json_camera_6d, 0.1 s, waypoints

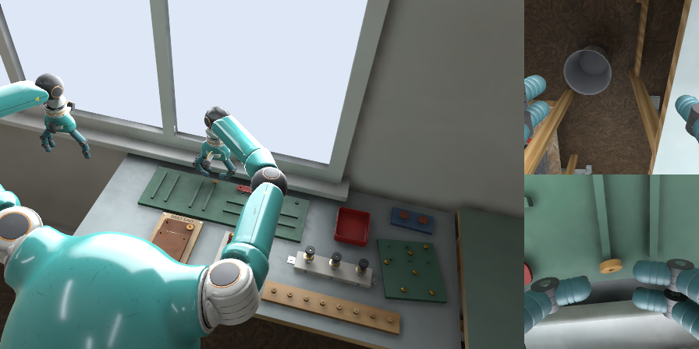R -153 4 1539, -10 70 71, -95 -27 13, 30, tips 0 -24 130, 12 23 130, -12 23 131. L -593 -75 1462, -8 69 72, 97 23 -12, 106, tips 0 62 145, 12 -61 147, -12 -61 147. Base. Camera 1158, 7 -70 -71
{"right": {"position": [-0.153, 0.004, 1.539], "rotation": [-0.278, 0.661, -0.697, -0.955, -0.268, 0.127], "gripper": 0.030, "thumb": [0.000, -0.024, 0.130], "index": [0.012, 0.023, 0.130], "middle": [-0.012, 0.023, 0.131]}, "left": {"position": [-0.593, -0.075, 1.462], "rotation": [0.244, -0.683, 0.688, 0.967, 0.227, -0.117], "gripper": 0.106, "thumb": [0.000, 0.062, 0.145], "index": [0.012, -0.061, 0.147], "middle": [-0.012, -0.061, 0.147]}, "base": [0.000, 0.000, 0.000]}

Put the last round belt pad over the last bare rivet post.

{"right": {"position": [-0.153, 0.007, 1.547], "rotation": [-0.319, 0.641, -0.698, -0.937, -0.324, 0.131], "gripper": 0.030, "thumb": [0.000, -0.024, 0.130], "index": [0.012, 0.023, 0.130], "middle": [-0.012, 0.023, 0.130]}, "left": {"position": [-0.593, -0.075, 1.461], "rotation": [0.246, -0.684, 0.687, 0.966, 0.230, -0.117], "gripper": 0.106, "thumb": [0.000, 0.062, 0.145], "index": [0.012, -0.061, 0.147], "middle": [-0.012, -0.061, 0.147]}, "base": [0.000, 0.000, 0.000]}
